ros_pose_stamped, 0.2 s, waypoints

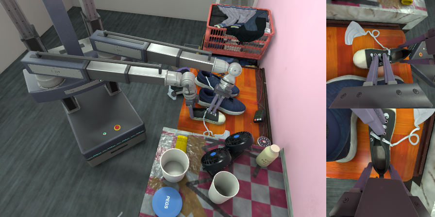R 570 415 32, 15 14 -98, 69 -72 0, 48. L 632 492 66, 16 -53 -83, -70 -65 28, 12. Camera 1034 -57 912, -52 31 -80, 53 85 -1
right_pose: {position: {x: 0.5703, y: 0.4153, z: 0.0324}, orientation: {x: -0.923, y: -0.371, z: -0.098, w: 0.038}}
right_gripper: {position: 0.0482}
left_pose: {position: {x: 0.6316, y: 0.4919, z: 0.0662}, orientation: {x: 0.892, y: -0.349, z: 0.178, w: 0.226}}
left_gripper: {position: 0.0122}

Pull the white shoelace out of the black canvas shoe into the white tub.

right_pose: {position: {x: 0.5700, y: 0.4153, z: 0.0320}, orientation: {x: -0.923, y: -0.371, z: -0.098, w: 0.039}}
right_gripper: {position: 0.0388}
left_pose: {position: {x: 0.6317, y: 0.4915, z: 0.0637}, orientation: {x: 0.894, y: -0.350, z: 0.175, w: 0.220}}
left_gripper: {position: 0.0120}
